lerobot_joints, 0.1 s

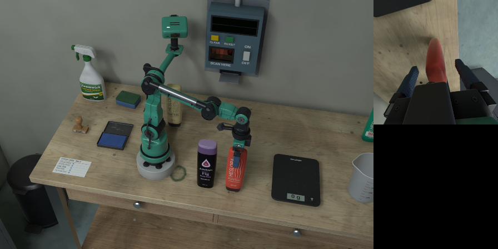R joints 10 3 102 0 90 -8, 300 -50 184, 0 0 -100, -4 -100 0, 76. Camera 310 -984 1215, -14 70 -70, 98 20 0
{"j1.pos": 9.5, "j2.pos": 2.6, "j3.pos": 101.9, "j4.pos": 0.0, "j5.pos": 90.1, "j6.pos": -7.5, "grip.pos": 100}

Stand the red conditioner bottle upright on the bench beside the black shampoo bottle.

{"j1.pos": 9.5, "j2.pos": 1.3, "j3.pos": 90.9, "j4.pos": 0.0, "j5.pos": 90.1, "j6.pos": -7.5, "grip.pos": 100}
